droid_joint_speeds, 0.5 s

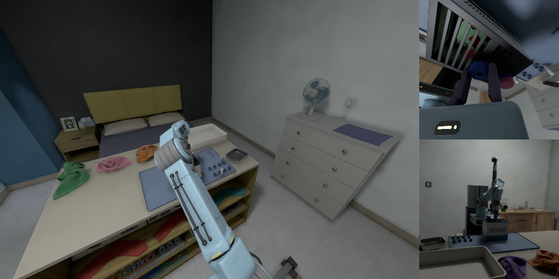R joints -12 54 -43 64 9 88 81, 697 -84 195, 0 -1 -100, 71 -71 1, 31. Torso joints 516. Base. Camera 17 138 729, 74 -44 -50, -51 -86 0

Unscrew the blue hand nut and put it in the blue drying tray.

[0.17, -0.12, 0.55, 0.00, -0.40, -0.17, -1.68, 0.99, 0.000, 0.000, 0.000, 0.000]
